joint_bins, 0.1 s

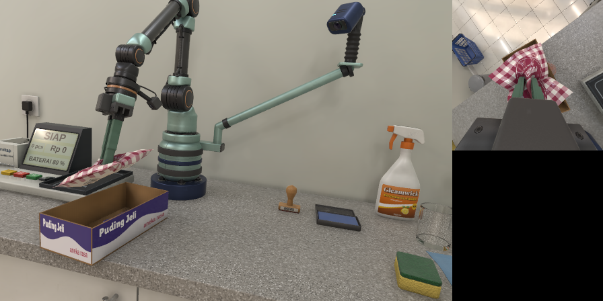R joints 5 -10 138 33 36, 343 -28 164, 32 -3 -95, -62 -76 -19, 15. Camera 901 355 326, -96 -22 -19, -24 97 8

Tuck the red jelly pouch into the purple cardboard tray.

128 137 131 116 128 42
